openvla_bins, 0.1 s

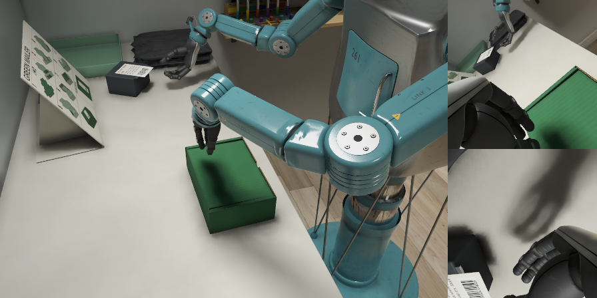R -204 -289 1384, -91 39 -16, 24 80 56, 28, tips 15 25 124, 21 68 126, 4 68 125. L -38 -7 928, 1 78 62, 34 58 -74, 11, tips 15 -34 124, 21 -59 125, 4 -60 126. Base. Camera 722, -1 -78 -62

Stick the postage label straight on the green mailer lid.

120 132 128 129 126 131 76 128 128 128 128 128 128 128 128 128 128 128 128 128 128 128 28 128 128 128 128 128 128 128 128 128 128 128 128
